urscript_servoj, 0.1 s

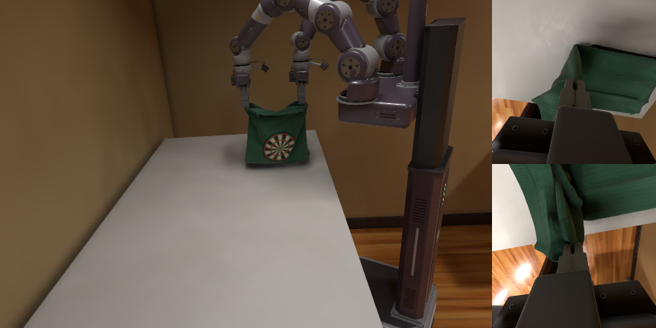R joints -41 16 22 108 1 34 11, 327 42 281, 0 1 -100, 50 -87 -1, 4. L joints -5 32 19 79 0 49 35, 518 152 283, 0 0 -100, 50 -86 0, 5. Torso joints 828. Base. Camera -312 1342 657, 53 -74 -40, -83 -55 -8
servoj([-0.7104, 0.2706, 0.3926, 1.8779, 0.0096, 0.5911, 0.1839]) # right
rq_move(244) # right
servoj([-0.0824, 0.5621, 0.3381, 1.3803, -0.0018, 0.8628, 0.6101]) # left
rq_move(241) # left
set_torso([0.828])
set_base([0.000, 0.000, 0.0000])

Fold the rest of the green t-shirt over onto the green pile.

servoj([-0.7127, 0.2713, 0.3919, 1.8770, 0.0083, 0.5923, 0.1868]) # right
rq_move(248) # right
servoj([-0.0808, 0.5609, 0.3387, 1.3814, -0.0014, 0.8623, 0.6084]) # left
rq_move(243) # left
set_base([0.030, -0.050, 0.0020])
